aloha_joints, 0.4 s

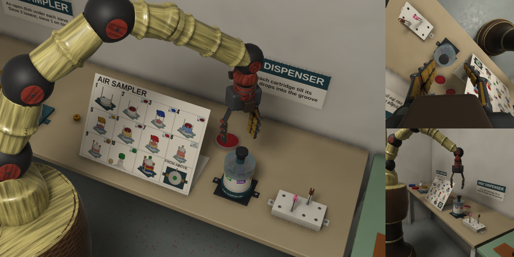R joints 21 23 24 77 0 55 92, 646 -235 1045, 2 -1 -100, -92 39 -2, 80. Torso joints 263. Base. Camera -261 -888 2105, 53 49 -69, 71 -70 5
[0.367, 0.407, 0.412, 1.344, 0.002, 0.954, 1.608, 0.60, 0.263, 0.000, 0.000, 0.000]

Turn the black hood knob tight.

[0.365, 0.324, 0.412, 1.406, 0.002, 0.983, 1.610, 0.60, 0.263, 0.000, 0.000, 0.000]
